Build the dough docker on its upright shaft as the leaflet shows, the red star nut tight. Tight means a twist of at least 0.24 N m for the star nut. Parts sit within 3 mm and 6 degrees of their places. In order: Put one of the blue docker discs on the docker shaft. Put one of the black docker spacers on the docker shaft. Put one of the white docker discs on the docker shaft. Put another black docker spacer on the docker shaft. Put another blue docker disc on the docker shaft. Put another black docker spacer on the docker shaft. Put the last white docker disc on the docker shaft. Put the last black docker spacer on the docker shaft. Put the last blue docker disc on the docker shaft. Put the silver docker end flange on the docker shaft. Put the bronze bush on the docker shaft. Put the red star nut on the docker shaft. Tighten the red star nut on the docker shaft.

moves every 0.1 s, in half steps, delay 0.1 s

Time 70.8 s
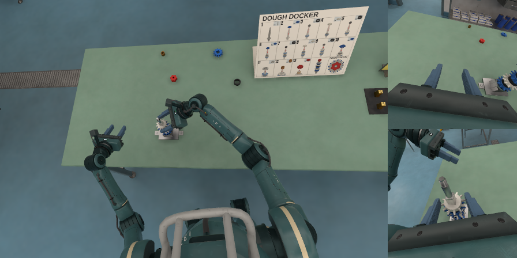C571 R434735337418555481478500597061e531719295 L384737337510555583599500488048e406745232

hold
R516490504
R543478511
R568474526500504500479
R580480543500512500500
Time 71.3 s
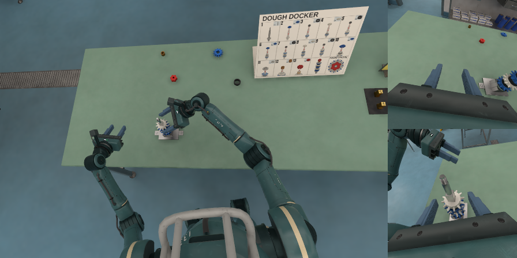C571 R438733338418555481478500598072e534719296 L384737337510555583599500488048e406745232

R580496561500524500500
R574512579500534500500e547514495
R565524584500538500500
R565528588498540500500
R569530586500542500500
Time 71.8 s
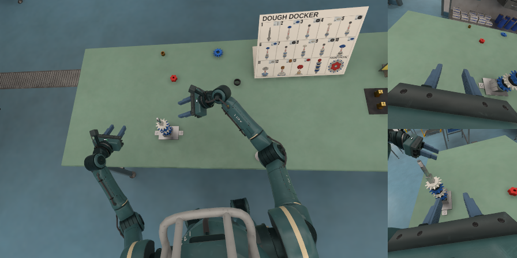C571 R457733354416555500500500600051e547722296 L384737337510555583599500488048e406745232

R571528584500542500500
R574528579500542500500
R578528573500542500500
R585530568500542500500
R588528562500542500500
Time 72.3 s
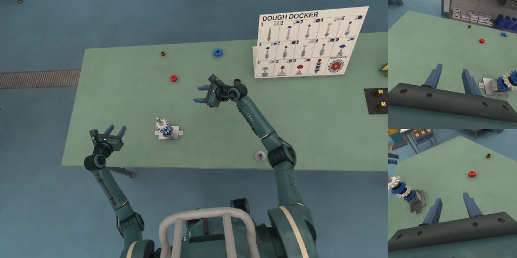C571 R476740375422555531537500593051e556724294 L384737337510555583599500488048e406745232

R590528556500542500500e532516483
R595528551500540500500e530516481
R599530547500540500500
R604528544500542500500
R602528542500542500500
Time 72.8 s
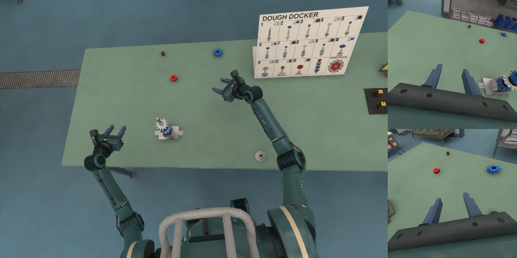C571 R500748390438554556568501574051e565727290 L384737337510555583599500488048e406745232

R598530541500542500500
R578538541500534498500
R542550537500520498500
R513542528500510500500
R501522512
